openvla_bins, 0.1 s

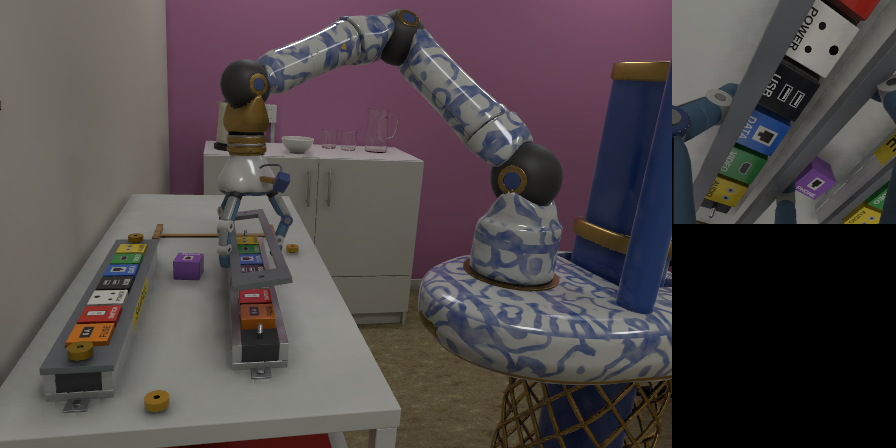R -139 38 829, -2 98 20, -98 3 -21, 101, tips 0 -41 149, 57 35 146, -57 36 146. Base. Camera 1214, 6 -96 -28

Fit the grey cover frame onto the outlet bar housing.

128 131 129 127 127 131 154 128 128 128 128 128 128 128 128 128 128 128 128
